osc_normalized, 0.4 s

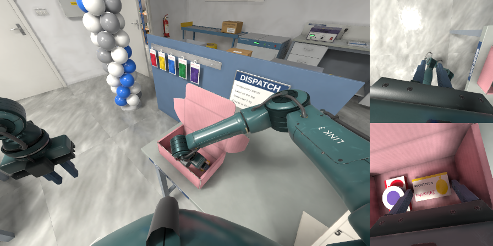R 449 -102 825, 29 -37 -88, -77 -63 1, 98. L 333 300 992, -1 0 -100, 42 -91 -1, 28. Base. Head -6 42. Camera 112 -9 1359, 74 -8 -67, -11 -99 0

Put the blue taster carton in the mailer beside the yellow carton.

[-0.007, 0.002, 0.159, 0.002, 0.007, 0.001, -0.79, 0.000, 0.000, 0.000, 0.000, 0.000, 0.000, 0.50, 0.000, 0.000, 0.000, 0.000, 0.000]
